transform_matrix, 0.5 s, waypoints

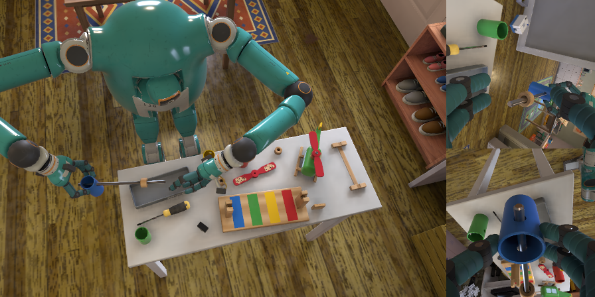R 406 -277 216, 9 40 -91, -98 21 0, 36, tips 0 -27 145, 12 26 146, -12 26 146. L 495 8 251, 11 -83 -55, 17 -53 83, 61, tips 0 40 145, 12 -39 146, -12 -39 146. Base. Camera 853 -1 1238, -42 15 -90, 23 97 6
right matrix: -0.195 -0.977 0.089 0.406 -0.890 0.215 0.402 -0.277 -0.412 -0.001 -0.911 0.216; gripper: 0.036; thumb: 0.000 -0.027 0.145; index: 0.012 0.026 0.146; middle: -0.012 0.026 0.146
left matrix: 0.980 0.165 0.115 0.495 0.186 -0.528 -0.829 0.008 -0.076 0.833 -0.548 0.251; gripper: 0.061; thumb: 0.000 0.040 0.145; index: 0.012 -0.039 0.146; middle: -0.012 -0.039 0.146
base: 0.000 0.000 0.000

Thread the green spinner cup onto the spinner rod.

right matrix: -0.127 -0.990 0.055 0.419 -0.908 0.139 0.395 -0.360 -0.398 0.001 -0.917 0.216; gripper: 0.021; thumb: 0.000 0.007 0.130; index: 0.012 0.000 0.137; middle: -0.012 -0.001 0.135
left matrix: 0.913 -0.059 0.404 0.529 0.134 -0.891 -0.433 -0.086 0.385 0.449 -0.806 0.173; gripper: 0.062
